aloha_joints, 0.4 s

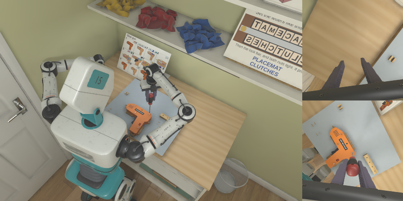R joints 105 32 -86 94 104 -100 23, 461 -131 235, 0 1 -100, 66 -75 -1, 33. L joints 99 46 -105 88 -83 82 -107, 515 270 92, 0 0 -100, 53 -85 0, 55. Torso joints 375. Base. Camera -336 -453 1342, 56 22 -79, 42 -91 4
[1.729, 0.802, -1.832, 1.542, -1.456, 1.427, -1.861, 0.43, 1.837, 0.555, -1.506, 1.637, 1.819, -1.753, 0.398, 0.25, 0.375, 0.000, 0.000, 0.000]

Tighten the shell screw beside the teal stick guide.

[1.728, 0.801, -1.832, 1.541, -1.457, 1.426, -1.861, 0.43, 1.784, 0.549, -1.438, 1.635, 1.780, -1.798, -0.494, 0.17, 0.376, 0.000, 0.000, 0.000]
